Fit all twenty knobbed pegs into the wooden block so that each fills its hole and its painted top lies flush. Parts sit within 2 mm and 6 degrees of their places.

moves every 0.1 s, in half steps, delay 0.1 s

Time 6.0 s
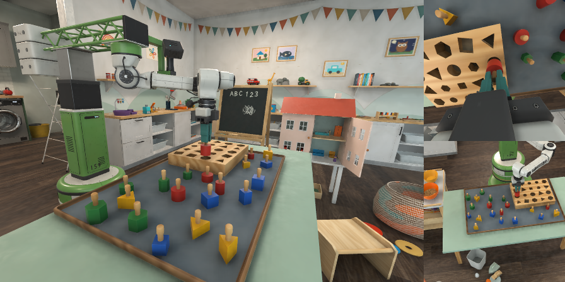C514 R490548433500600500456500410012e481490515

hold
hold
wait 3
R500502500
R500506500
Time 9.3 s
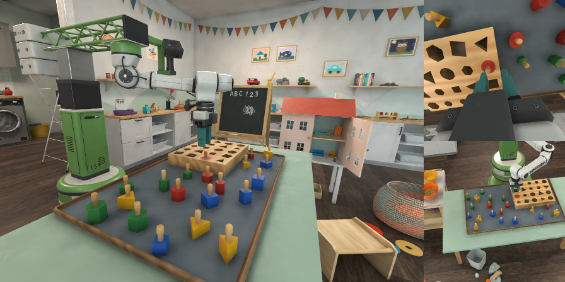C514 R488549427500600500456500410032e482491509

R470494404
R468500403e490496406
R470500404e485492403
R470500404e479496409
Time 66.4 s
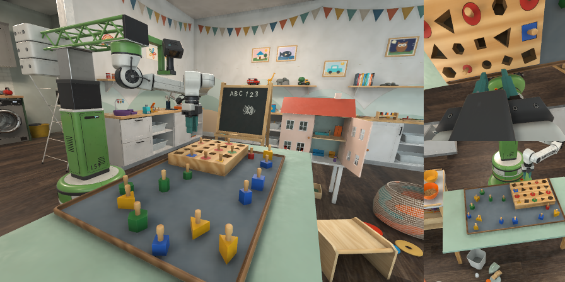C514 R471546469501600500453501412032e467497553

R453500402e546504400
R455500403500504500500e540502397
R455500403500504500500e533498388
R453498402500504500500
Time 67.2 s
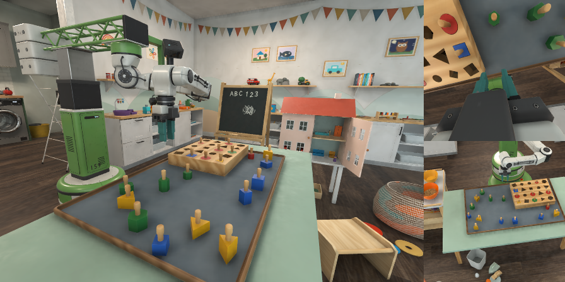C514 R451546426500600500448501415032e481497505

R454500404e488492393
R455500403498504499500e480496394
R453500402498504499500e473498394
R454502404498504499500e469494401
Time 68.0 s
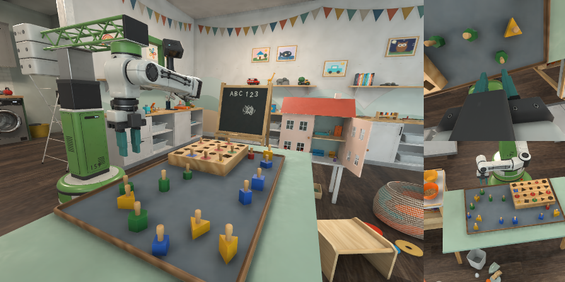C514 R432548387500600501444501417032e471496461

R490520481e492504486
R495514493e496508495
R499506497e498506499
R500502500
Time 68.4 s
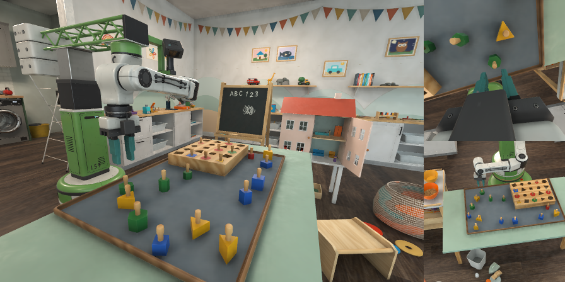C514 R430552383501600500442500418032e468497457

hold
hold
hold
R500516500
R500534500
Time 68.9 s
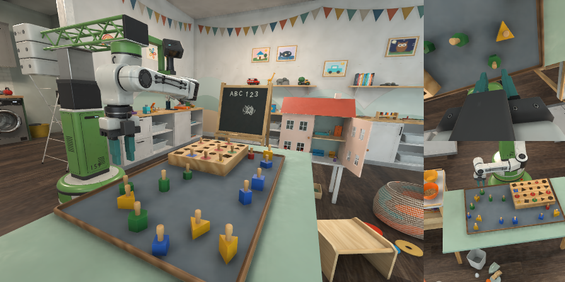C514 R430552383501600500442500418032e468497457

R500540500499502502500
R500538500
R500540500
R500540500500500500484
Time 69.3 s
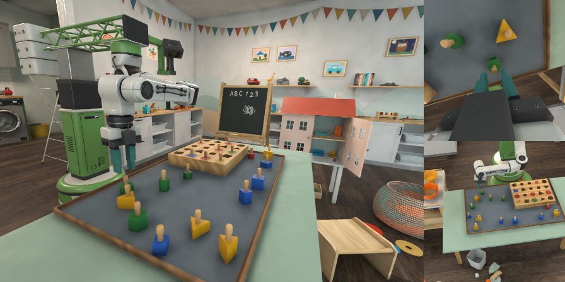C514 R430560383500600500442500419032e467502457

R500530500e496510498
R500518500
R500508500
hold
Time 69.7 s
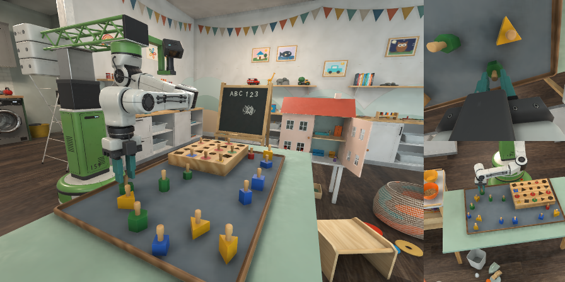C514 R431567383500600500442500419022e467505458

hold
R500498500500500500484
hold
hold
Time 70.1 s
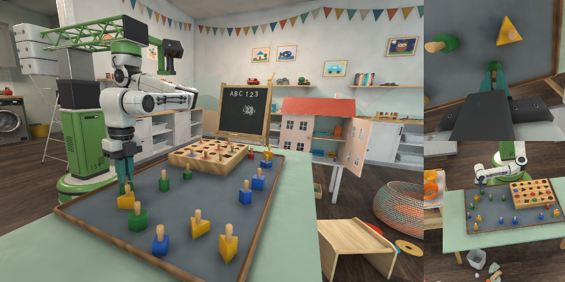C514 R431567383500600500442500419013e467506458

hold
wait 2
R499482502
R499462502
R500440500
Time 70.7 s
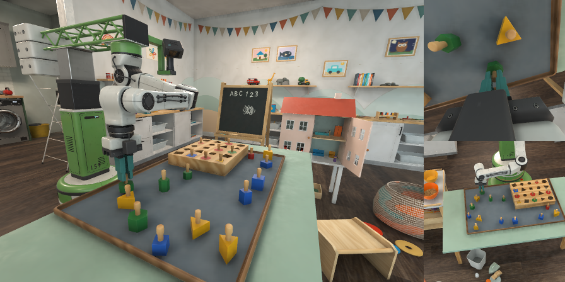C514 R431564383500600500442500419012e467505458

R504424502
R517416518e517452514
R538422539502496501500e529452539
R559446559502494501500
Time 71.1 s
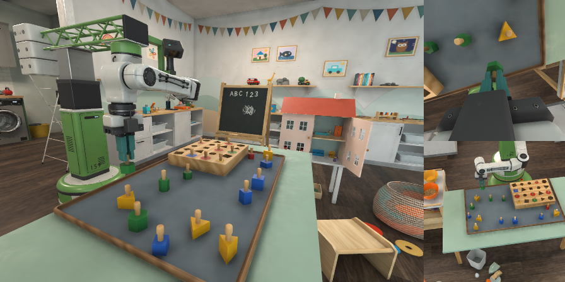C514 R433548386500600499442499419012e469497459

R571474570500494500500
R576490578500492500500
R578498579501492498500e529500593
R579500577503494499500e524498595
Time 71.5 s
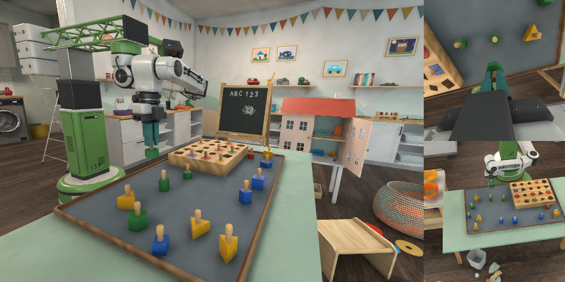C514 R449543401500600499447499416012e477494476

R579500577502494501500e517500594
R576500578500492500500e512500591
R576500578500492500500e508498591
R578498579500492500500
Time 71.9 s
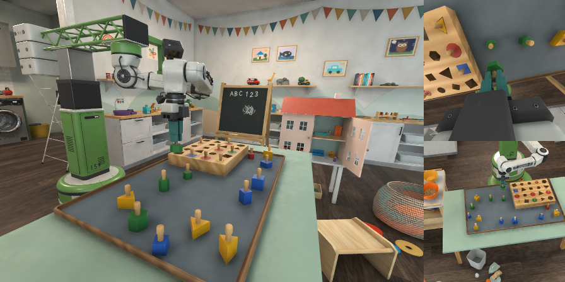C514 R466543418500600500451500413012e481494496

R578498579500492500500
R578500579501492498500
R579500577501494498500e491494575
R579500577500494500500e489490571
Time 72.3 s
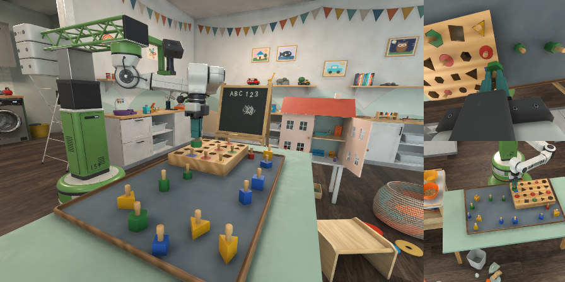C514 R483543435500600500456500410012e481495515

R578498579500492500500
R576498578502492501500
R576500578502492501500
R579500577501492498500e486492547
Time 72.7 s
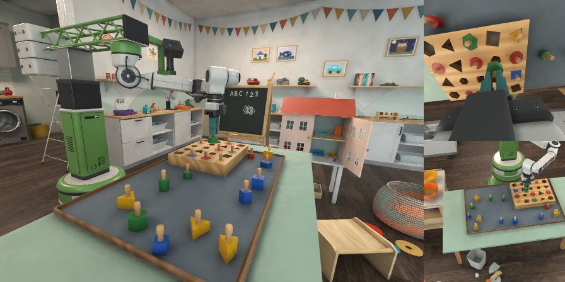C514 R500543451499600500461500408012e478494529

R579498577499492497500e486494542
R579498577501494498500e487504532
R578500579500494500500e488506526
R576504578500492500500e489498524
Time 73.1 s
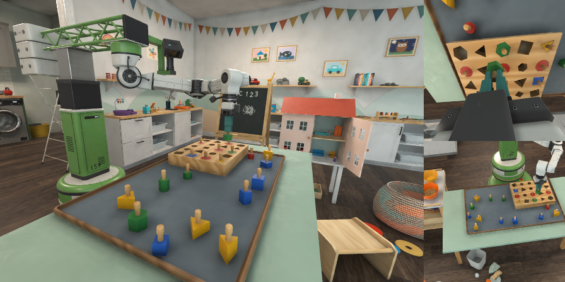C514 R517543468499600500466500406012e475494538

R575510575501492498500e493496517
R562520561501494498500e499500506
R546530545
R524534527501498498500
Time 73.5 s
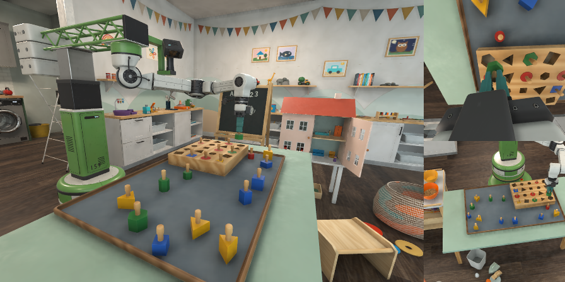C514 R532546483499600500470500404012e474494541

R510532510
R502522501
R500512500
hold
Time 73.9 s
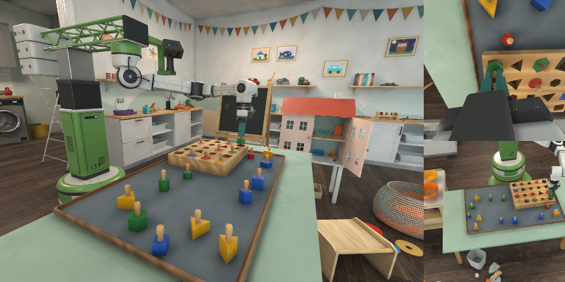C514 R534552485500600500471500404012e474497541

hold
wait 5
R500504500
R498508499500498500500
R498512499
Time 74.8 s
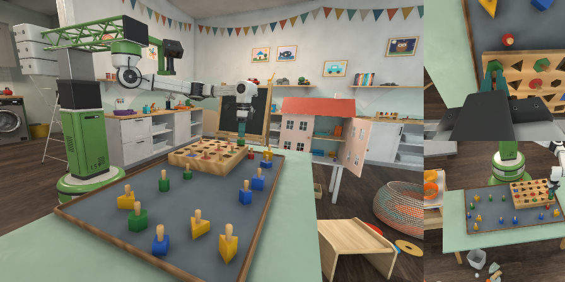C514 R534553485500600500471500404012e474497541

R500518500
R500526500
R500530500
R500526500
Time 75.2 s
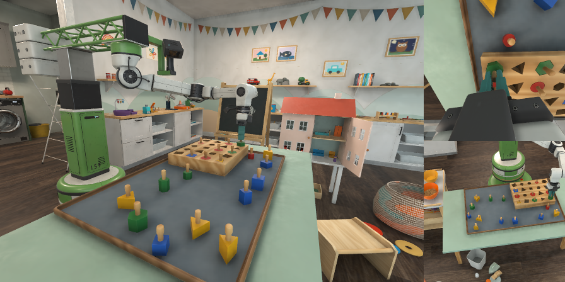C514 R534557485500600500472500404012e473500541

R500518500
hold
hold
R500502500500500500510
hold
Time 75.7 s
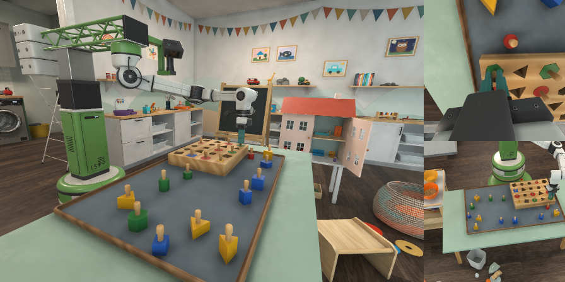C514 R534561485500600500472500404012e473502540

hold
hold
hold
hold
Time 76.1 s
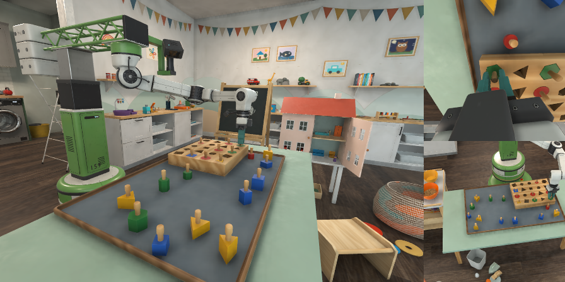C514 R534561485500600500472500404022e473502540

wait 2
R499482502500500500510
R501462498e504474502
R510450485500502500500
R522452469500506500500
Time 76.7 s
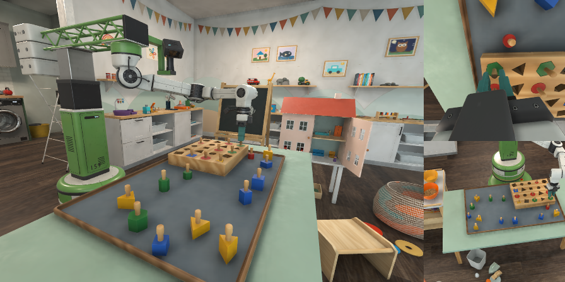C514 R534556485500600500472500404024e473500541

R531468451500512500500
R538484443500514500500
R533498447500514500500
R526502460500514500500
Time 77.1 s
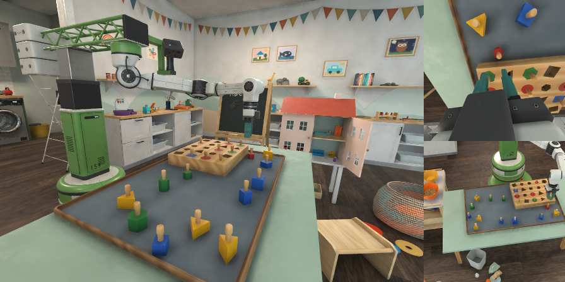C514 R541551474499600500464500407032e478495529

R519506474500512500500
R510506485501510498500
hold
hold
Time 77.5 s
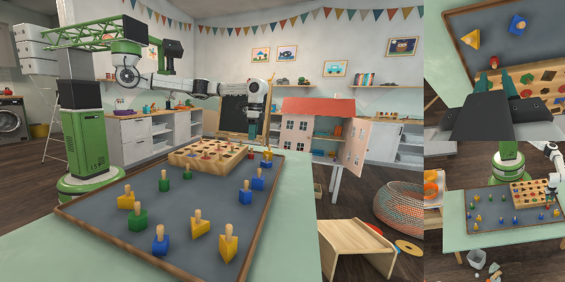C514 R545552469500600500456500410032e480494520

R500500500
hold
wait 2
R500516500
R500532500
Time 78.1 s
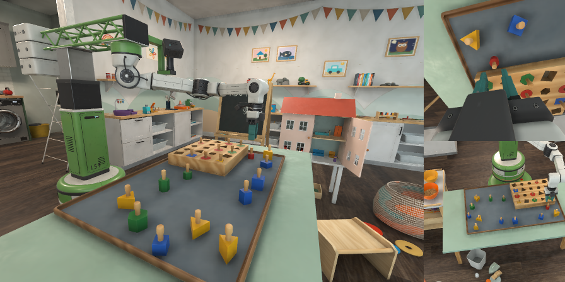C514 R545552469500600500456500410032e480494520

R500540500
R500538500
R500538500e496516498
R500536500498500499484e497514501
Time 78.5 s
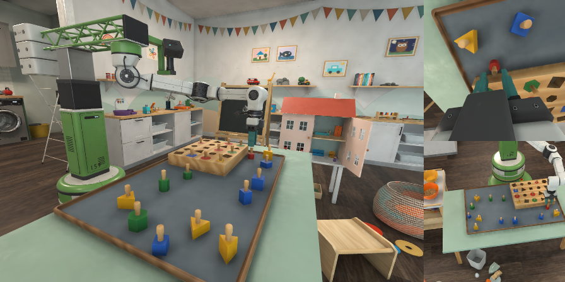C514 R545561469500600500456500410032e480498520

R497530501e500512500
R499520502
R500508500
hold
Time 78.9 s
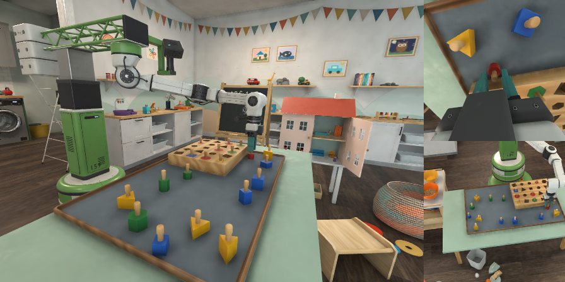C514 R545566469500600500456500410029e479501519

hold
R500498500500500500484
hold
hold
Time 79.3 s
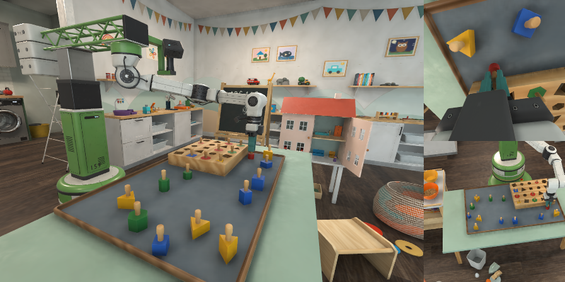C514 R545566469500600500456500410012e479501519

hold
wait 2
R499482502
R499462502
R500440500
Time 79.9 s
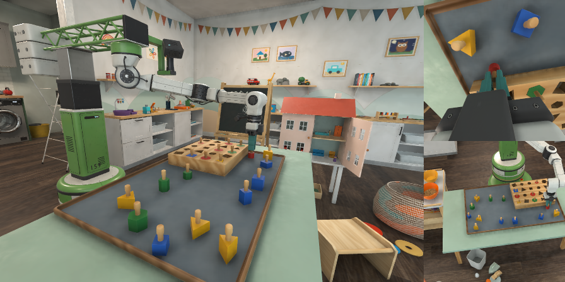C514 R545564469500600500456500410012e479501520

R494426499
R474416502
R449422506e495466547
R423446508e485480565
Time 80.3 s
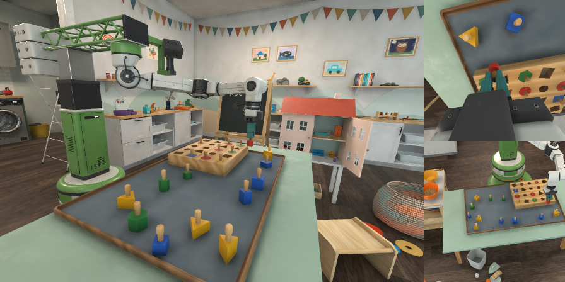C514 R541548469501600500456500410012e480494523

R404474509e476502573
R396492512e472514572
R393498512e473516563
R391500511e473518554
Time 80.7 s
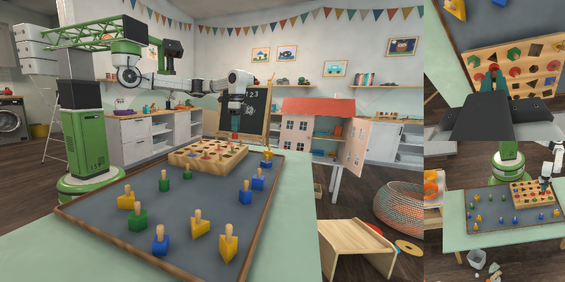C514 R521543472501600500456500410012e475493538

R391500511e473516549
R393502512e473516545
R393502512e474508543
R392504510e476498539
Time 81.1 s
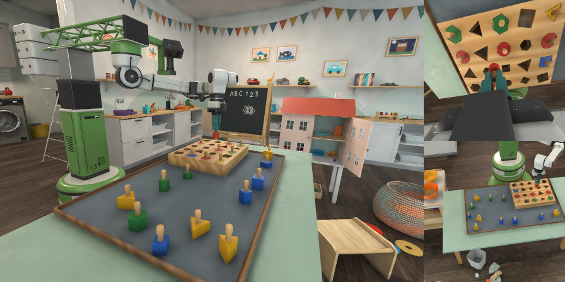C514 R498543475501600500456500410012e469496550

R397510510e478500531
R413522510e480502528
R433534507e484508521
R460538503e489516512
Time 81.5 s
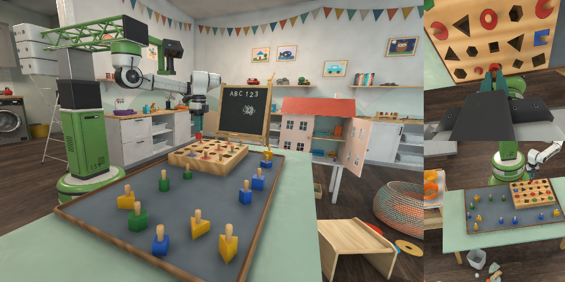C514 R479546477501600500456500410012e465496557

R484532500e494520503
R496522500
R498514499
hold
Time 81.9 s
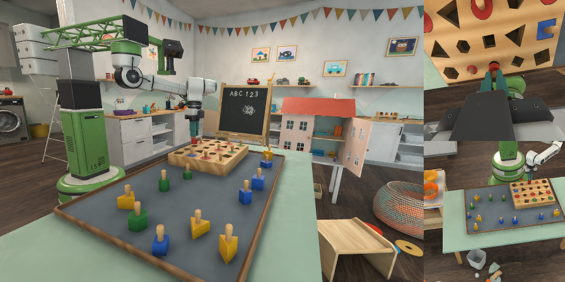C514 R475552477500600500456500410012e463499559

hold
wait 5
R500502500
R500506500
R500512500
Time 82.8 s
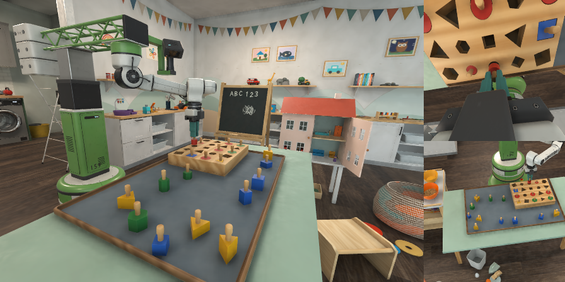C514 R475553477500600500456500410012e463500559

R500520500
R500528500
R500534500
R500528500
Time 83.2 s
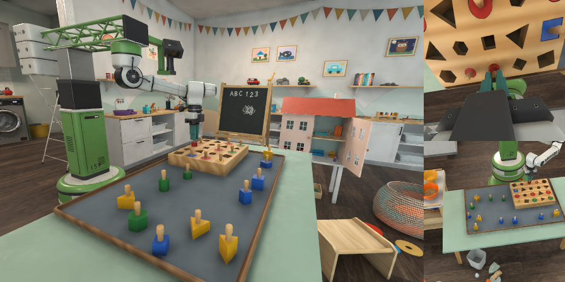C514 R475557477500600500456500410012e462502559

R498518499
hold
R500502500
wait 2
R500502500500500500510
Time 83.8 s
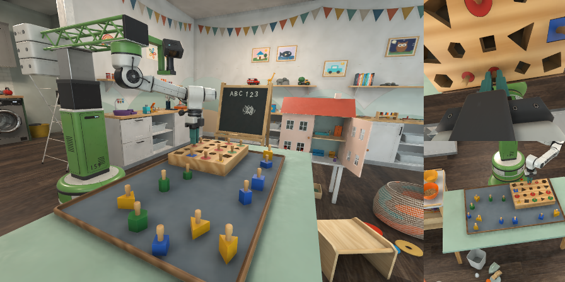C514 R475561477500600499456500410012e461505559

hold
hold
hold
hold
hold
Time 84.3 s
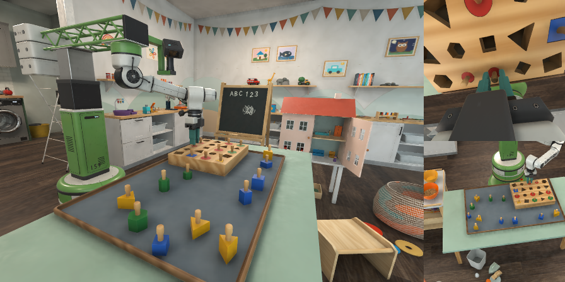C514 R475561477500600499456500410022e461505559

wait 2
R500482500500500500510
R498462499
R497444489500498500500
R495438477e525460479
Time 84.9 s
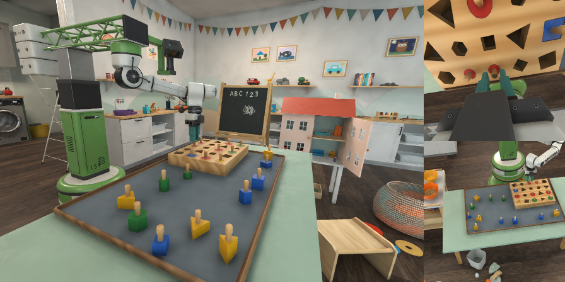C514 R475556477500600499456500410030e462503559

R491446450502496501500
R487464420500494500500
R484482405500492500500
R483494402500492500500
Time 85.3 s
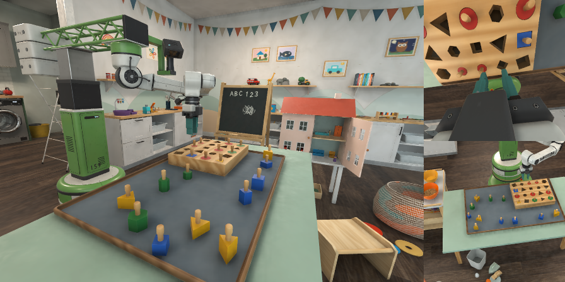C514 R473546464500600500459500409032e470497548

R482500399500494500500e540498401
R481500401500494500500e533496397
R483500402500494500500e526496398
R483500402498492499500e519496399
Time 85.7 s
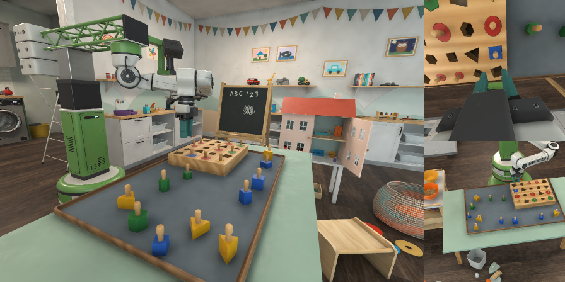C514 R469546443500600501464500407032e479497526

R483500402498492499500
R483498402498494499500
R483498402500494500500
R483500402500494500500e494496401
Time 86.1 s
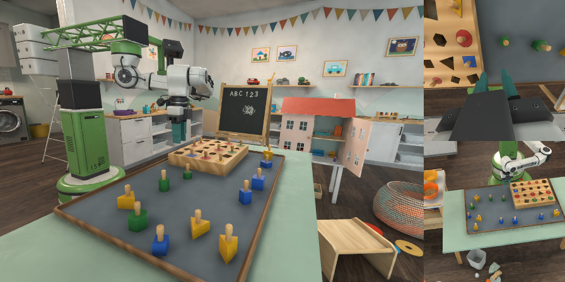C514 R465546421500600500469500405032e481496504

R483502402498494499500e489492403
R483502402498494499500e484492407
R483506406498494499500e480496412
R484510416498492499500e477502421
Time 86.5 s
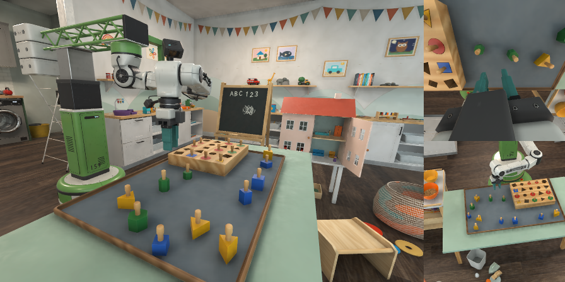C514 R461546400500600500474500404032e479495483

R489518437498492499500e480506441
R493522458498494499500e484510462
R496520477500496500500e492506482
R499514490500496500500e497504494
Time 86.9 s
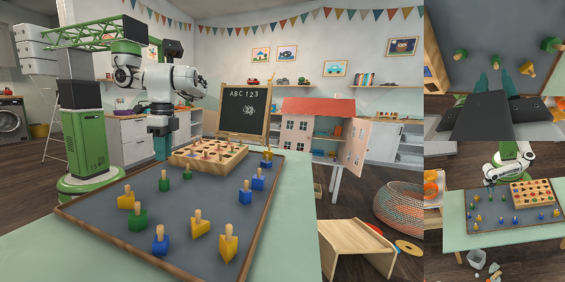C514 R459550388500600500479500402032e474496469

Re499508502
R500502500
hold
hold
